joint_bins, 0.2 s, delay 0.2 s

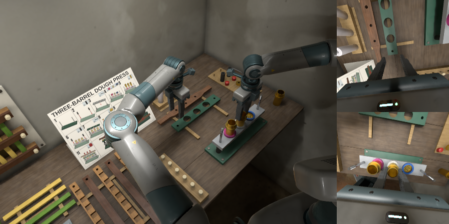R joints 123 27 -116 105 -63 74 42, 568 -112 164, 0 0 -100, 44 -90 0, 37. L joints 104 25 -99 77 -77 90 -13, 701 144 137, 0 0 -100, -90 -43 0, 53. Torso joints 583. Base. Camera -39 345 997, 65 -14 -75, -28 -96 -6

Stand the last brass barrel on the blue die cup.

130 128 129 127 130 131 127 120 128 128 128 128 128 128 128 106 128 128 128 128
